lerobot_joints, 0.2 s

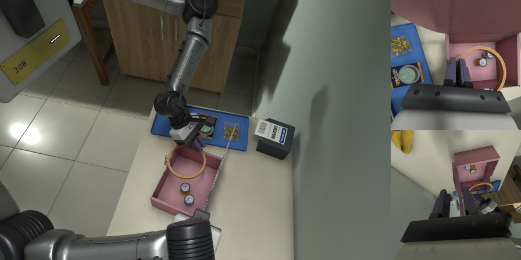R joints 63 26 -47 70 74 -99 -61, 644 -194 259, -2 34 -94, -100 -7 0, 30. L joints 78 27 -109 108 28 -67 -87, 540 63 144, 64 -10 -77, -15 -99 0, 6. Torso joints 418. Base. Camera 650 -309 856, -17 50 -85, 90 42 7
{"right_j1.pos": 63.4, "right_j2.pos": 26.4, "right_j3.pos": -46.5, "right_j4.pos": 69.6, "right_j5.pos": 73.8, "right_j6.pos": -98.6, "right_j7.pos": -61.2, "right_grip.pos": 32, "left_j1.pos": 77.7, "left_j2.pos": 27.3, "left_j3.pos": -108.6, "left_j4.pos": 107.7, "left_j5.pos": 28.5, "left_j6.pos": -67.1, "left_j7.pos": -87.2, "left_grip.pos": 6, "t1.pos": 417.7, "forward.pos": 0.0, "left.pos": 0.0, "turn_left.pos": 0.0}

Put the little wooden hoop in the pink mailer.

{"right_j1.pos": 63.4, "right_j2.pos": 26.4, "right_j3.pos": -46.5, "right_j4.pos": 69.6, "right_j5.pos": 73.8, "right_j6.pos": -98.5, "right_j7.pos": -61.2, "right_grip.pos": 32, "left_j1.pos": 76.9, "left_j2.pos": 19.5, "left_j3.pos": -107.0, "left_j4.pos": 98.2, "left_j5.pos": 31.1, "left_j6.pos": -66.9, "left_j7.pos": -87.9, "left_grip.pos": 0, "t1.pos": 417.7, "forward.pos": -0.1, "left.pos": 0.0, "turn_left.pos": 0.0}
